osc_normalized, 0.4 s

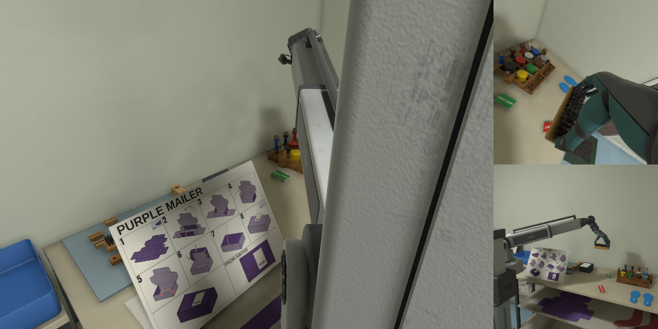R 548 -604 361, 0 1 -100, -1 -100 -1, 93, tips 15 -13 120, 21 108 117, 4 108 120, -12 104 119, -28 101 99. Base. Camera -43 256 675, 66 -60 -46, -68 -73 -2

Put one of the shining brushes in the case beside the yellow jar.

[0.024, -0.021, -0.025, 0.005, 0.004, 0.000, -0.97, 0.000, 0.000, 0.000, 0.000, 0.000, 0.000, 0.000, 0.000, 0.000, 0.000, 0.000, 0.000, 0.000, 0.000, 0.000, 0.000, -0.660, 0.000]
